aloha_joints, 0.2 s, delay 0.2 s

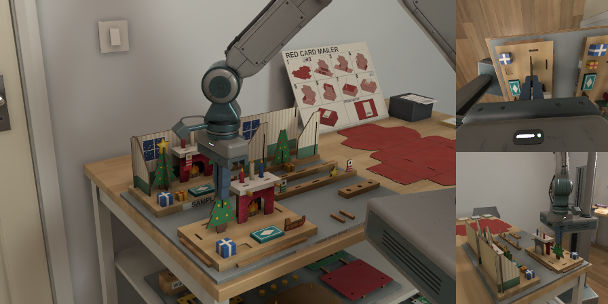R joints -62 37 4 100 -4 43 139, 287 474 119, 1 0 -100, 95 32 1, 3. Torso joints 540. Camera -577 711 549, 90 -26 -36, -27 -96 1
[-1.078, 0.642, 0.065, 1.750, -0.065, 0.746, 2.427, 0.03, 0.540]

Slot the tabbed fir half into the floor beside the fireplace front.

[-1.081, 0.670, 0.061, 1.750, -0.066, 0.722, 2.429, 0.00, 0.540]
